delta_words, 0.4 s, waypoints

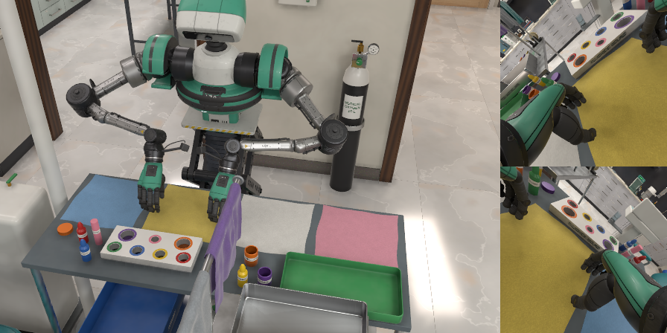R -297 1090 1286, 3 100 -1, -12 -1 -99, 57, tips 15 11 124, 21 82 125, 4 83 125, -12 84 122, -28 86 109. L -99 1091 1243, -3 100 1, 28 0 96, 57, tips 15 -11 124, 21 -83 125, 4 -83 125, -12 -83 122, -28 -86 109. Base. Camera 1115, 0 59 81, 100 -1 0

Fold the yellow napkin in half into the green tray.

R down 10 tipaway 0 open 1t500500500i500501501m500500500r500501500l500500500 L down 10 tipaway 0 open 1t500500500i500500500m500500500r500500500 B500500501
